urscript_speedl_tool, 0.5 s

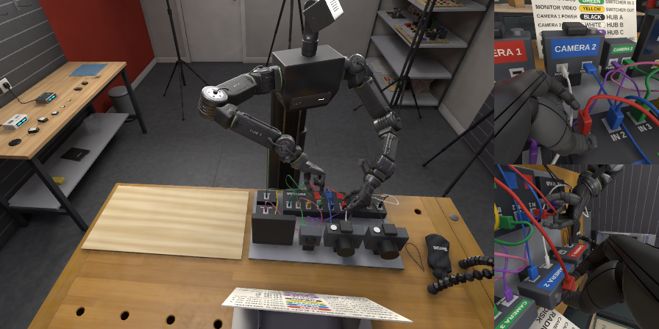R 217 723 629, 8 74 -67, 99 3 16, 7, tips 12 25 104, 13 52 105, 5 38 52, -8 36 47, -18 36 43. L 356 846 676, -70 71 5, 9 2 100, 23, tips 12 -14 105, 13 -64 105, 5 -36 62, -9 -34 56, -18 -33 52. Base. Camera 925, -2 68 74, 100 4 0

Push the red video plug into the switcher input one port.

speedl(in_tool([0.000, 0.000, 0.000, 0.00, 0.00, 0.00]), a=5) # right
rq_move(255) # right
set_thumb([0.000, 0.000, 0.000]) # right
set_index([0.000, 0.000, 0.000]) # right
set_middle([0.000, 0.000, 0.000]) # right
set_ring([0.000, 0.000, 0.000]) # right
set_little([0.000, 0.000, 0.000]) # right
speedl(in_tool([0.019, -0.003, -0.017, -0.03, -0.14, -0.02]), a=5) # left
rq_move(181) # left
set_thumb([0.000, 0.000, 0.000]) # left
set_index([0.000, 0.000, 0.000]) # left
set_middle([0.000, 0.000, 0.000]) # left
set_ring([0.000, 0.000, 0.000]) # left
set_little([0.000, -0.001, -0.006]) # left
set_base([0.000, 0.000, 0.000])
